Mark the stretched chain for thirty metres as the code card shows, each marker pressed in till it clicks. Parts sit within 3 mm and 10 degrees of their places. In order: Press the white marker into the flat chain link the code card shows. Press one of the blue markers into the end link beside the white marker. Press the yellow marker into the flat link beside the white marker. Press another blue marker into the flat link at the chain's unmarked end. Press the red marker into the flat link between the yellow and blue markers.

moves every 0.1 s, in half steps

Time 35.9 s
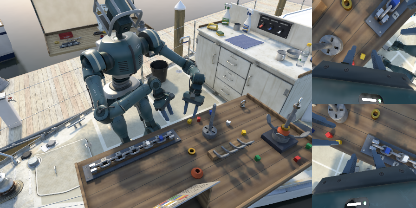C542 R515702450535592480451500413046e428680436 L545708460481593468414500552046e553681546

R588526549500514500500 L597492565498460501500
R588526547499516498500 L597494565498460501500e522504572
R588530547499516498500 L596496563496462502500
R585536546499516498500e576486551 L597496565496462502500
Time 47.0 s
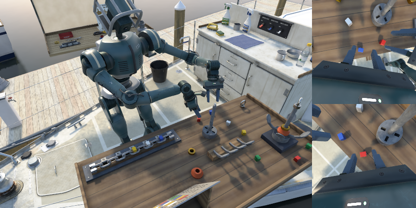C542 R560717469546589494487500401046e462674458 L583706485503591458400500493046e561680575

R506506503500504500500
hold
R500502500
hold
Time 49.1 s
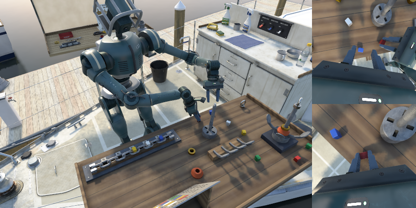C542 R561728470546588493484500401023e462679461 L582706485503591458400500493046e561680575

R497470499500486500500 L504544500
R490446494500478500500 L503558501
R480428483500470500500 L500554500
R463424472500464500500 L497538499
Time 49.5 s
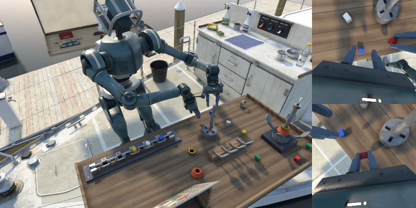C542 R559718469547588500499500400023e459675455 L583716485502591459400500493046e559684577

R448434461501464502500 L500520500
R443452455501464502500
R447468458501464502500 L500502500
R456484467501470502500
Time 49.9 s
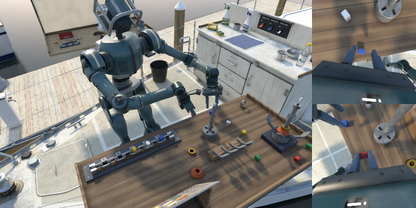C542 R548707461545588512525500403023e450672444 L583719485503591458400500493046e559684577

R470488477500476500500
R483494489498484501500
R493498495
R497500499500498500500
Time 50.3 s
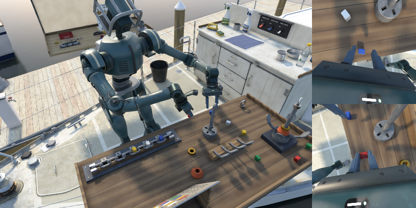C542 R543705458543588517537500407023e446671441 L583719485503591458400500493046e559684577

hold
hold
hold
L504514503
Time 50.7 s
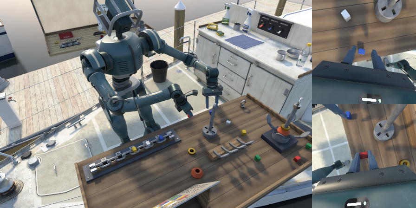C542 R543705457544588517537500407023e446671441 L583719485503591458400500493046e559684577

L505530506500498500500
L504538507
L503534505500498500493
L501528502
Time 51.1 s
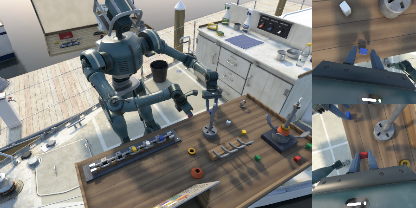C542 R543705457544588517537500407023e446671441 L584726486503591459400500492039e558686578

L500520500
L500512500
hold
hold
L500500500500500500461
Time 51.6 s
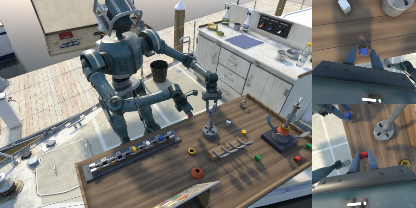C542 R543705458544588517537500407023e446671441 L584728486503591459400500492039e557687578

hold
hold
hold
hold
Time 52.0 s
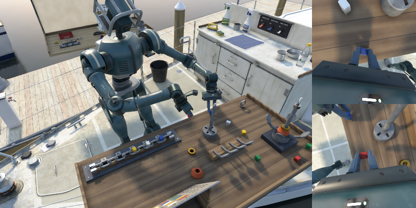C542 R543705458544588517537500407023e446671441 L584728486503591459400500492023e557687578

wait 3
R488498495500496500500 L499486498500506500500
R475494491500492500500 L495470498500514500500
R450486481501484502500 L479444490500524500500
R428480474501480502500 L460428480500530500500
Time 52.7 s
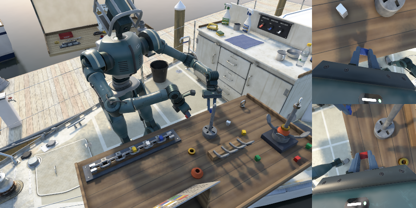C542 R538704456542588520543500410023e442671438 L582722485499591458400500501023e559685578

R414478468500478500500 L439430469500536500500
R411478467500476500500 L423444461500536500500
R412478469501476502500e431502475 L413458455500536500500e496500448
R412476469501476502500 L412468456500536500500
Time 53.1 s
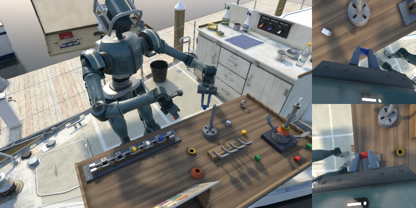C542 R520699449539588526557499418023e426671432 L567710477489591460404500527023e559683569

R411476467501476502500 L417478457500536500500
R413476466501476502500 L427486464500534500500
R420480472501476502500 L443490473501530502500
R431482475501478502500 L461494482501524502500
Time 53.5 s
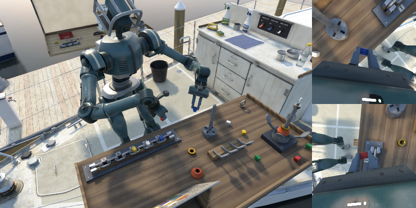C542 R502694443533588533570500429023e412669428 L552706470480591464413500549023e558682559

R448486482501482502500 L479498490500516500500
R464490487500484500500 L490500494500508500500
R480494492500490500500
R492498497 L500500500
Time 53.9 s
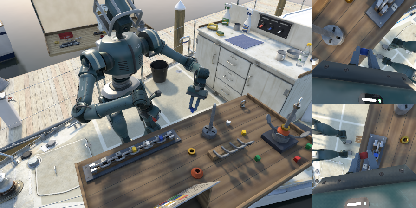C542 R493692440530588536578500437023e406668427 L549706468477591466417500556023e557682557

R497500499500498500500
hold
hold
hold
B500499498
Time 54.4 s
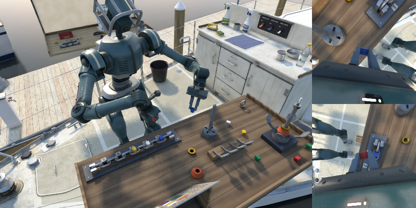C542 R493692440529588537579500438023e406668427 L549706468477591466417500556023e557682557

B501495494
B502490487
B503484480
B504478473
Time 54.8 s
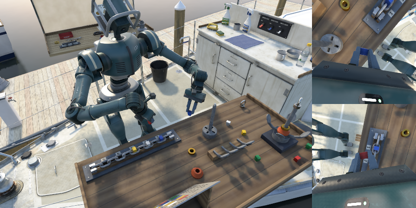C542 R485692434531588535576500435023e400668426 L542706460475591467420500559023e555682550

B505474467
B505470462
B505467458
B506464455
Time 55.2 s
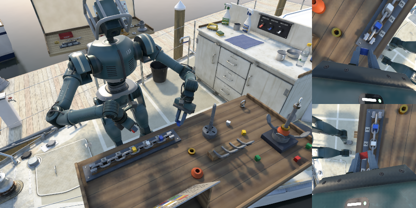C542 R463692419535588532568500427023e379668421 L523706439472591470427500568023e546682528

B506462453
B506462452
B506462452
B506464454
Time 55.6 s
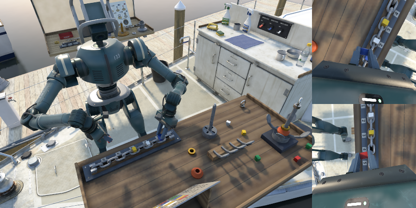C542 R434692405539588527557500418023e351668419 L496706416468591474437500578023e532682501

B505465456
B505468459
B505471464
B504476469
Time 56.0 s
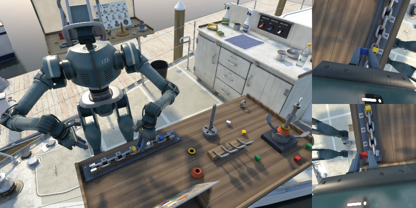C542 R408692396542588522547500412023e327668420 L471706400465591478446500584023e516682480

B503481475
B502486482
B502491489
hold
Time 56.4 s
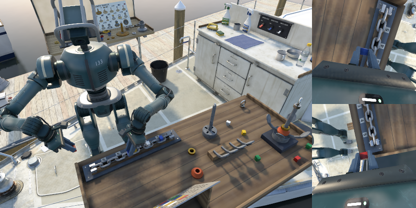C542 R398692394543588520543500410023e315668421 L461706395464591480450500587023e508682471

hold
hold
hold
hold
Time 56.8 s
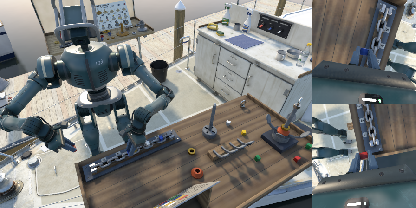C542 R398692394542588520543500410023e315668421 L461706395464591479450500587023e508682471

L487498500
L470496500500502500500
L440492497
L413490498500504500500
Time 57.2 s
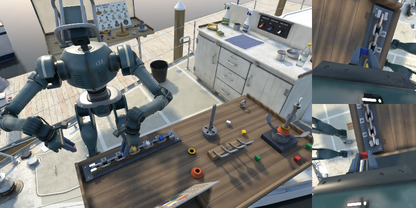C542 R398692394542588520543500410023e315668421 L452705394464591480451500587023e505682468

L397492497500504500500
L399502496500504500500
L410518497498504501500
L429532498498504501500
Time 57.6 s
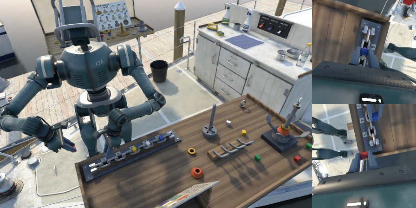C542 R398692394542588520543500410023e315668421 L432707394463591481454500589023e495683461

L457538500500504500500
L482532500
L496522500500502500500
L500512500
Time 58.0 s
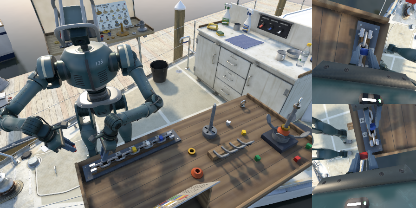C542 R398692394542588520543500410023e315668421 L428712394463591482456500590023e492685460

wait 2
L500500500
hold
L500502500
L497510499
L497522499
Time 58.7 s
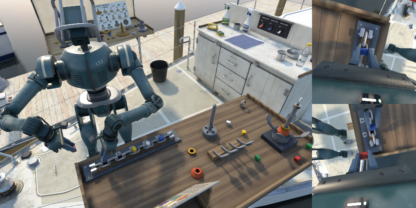C542 R398692394542588520543500410023e315668421 L428714394463591482456500590023e492686460

L497528499
L500530500500498500500e494518510
L500528500
L500526500
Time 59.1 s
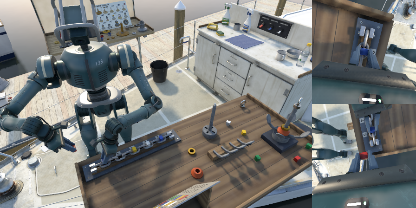C542 R398692394542588520543500410023e315668421 L428720394463591482455500589023e491689462

L500524500
L500526500
L500532500
L500542500
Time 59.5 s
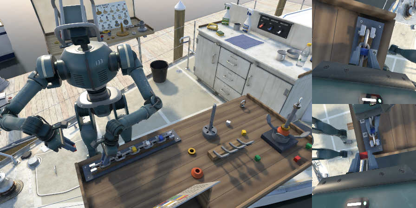C542 R398691395542588520543499410023e315668421 L428722394462591480455501589023e491690463

L501544502
hold
hold
L500520500
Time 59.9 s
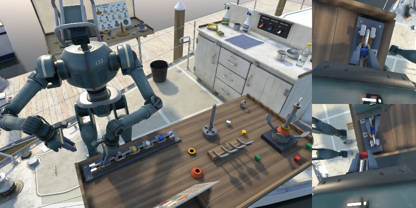C542 R398692395542588520543499410023e315668421 L428722393462590480455501589023e491690463

L500500500
L500496500
hold
hold
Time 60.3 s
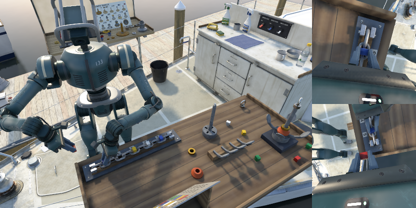C542 R398692394542588520543500410023e315668421 L428722393463591481455500589023e491690463

hold
L500496500502502499519
hold
hold
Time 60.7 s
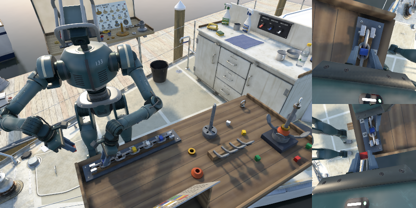C542 R398692394542588520543500410023e315668421 L428721393463591481455500590038e491689462

hold
hold
hold
R513502502 L503488501500500500538
R530506505 L508474503500498500500
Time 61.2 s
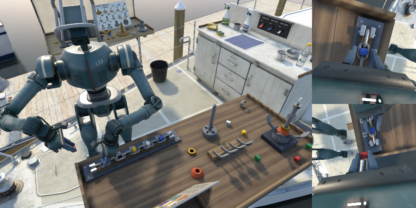C542 R399692394543588520543500410023e316668421 L428721394463591482456500590044e491689462

R557510511 L531458508500496500500
R580514515 L557452515500492500500
R593518519 L578456520500484500500
R596520520 L588468522500480500500
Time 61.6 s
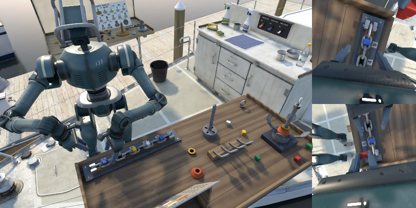C542 R414695397542588520543500410023e327670418 L439711396464591479450500587080e499686465

R595522518 L593478524500478500500e554498548
R595526518 L595482523500478500500
R595532518500498500500 L596488524500478500500
R591536518 L593490524500476500500
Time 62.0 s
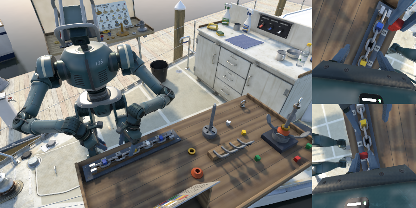C542 R434700401542588521544501410023e343671416 L459707401468591473437501577080e511685476

R575542515 L585494521501476502500
R557548511497500499500 L575494518500478500500
R535542507 L557496513502482499500
R518534504 L539498509502484499500
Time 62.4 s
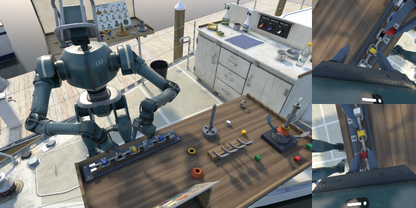C542 R447710403542589520544500410023e354674417 L474706405473591469425500566080e518683486

R505520502 L521500505500490500500
R500512500 L510500502
L504500500
hold
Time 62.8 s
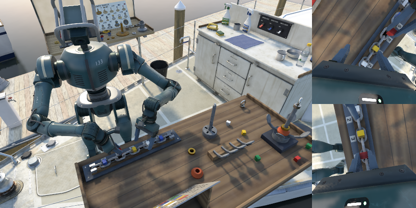C542 R448713403542589520544500410023e355676418 L477706406474591467422500563080e519682488

L500500500
hold
R500502500
R497510499
R495520498
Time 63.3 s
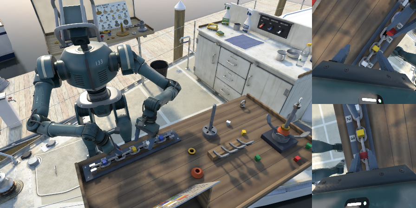C542 R447714403542589520544500410023e355676418 L478706406474591467422500563080e519682488

R495528498
R497530499
R500528500
R500524500
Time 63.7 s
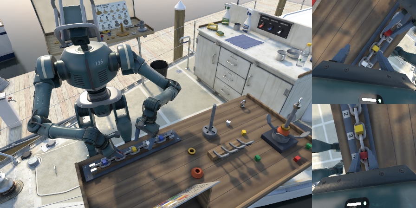C542 R447720403542589520544500410023e354678419 L477706406474591467422500563080e519682488

R500526500
R500526500
R500530500
R500540500
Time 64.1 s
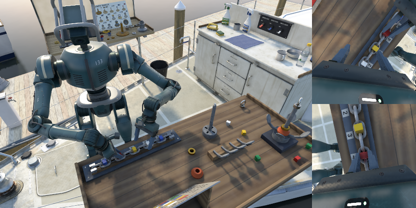C542 R447721403543588521544499410023e354680419 L477705406474591467422501563080e519682488

R500542500
hold
hold
R500520500
R500500500
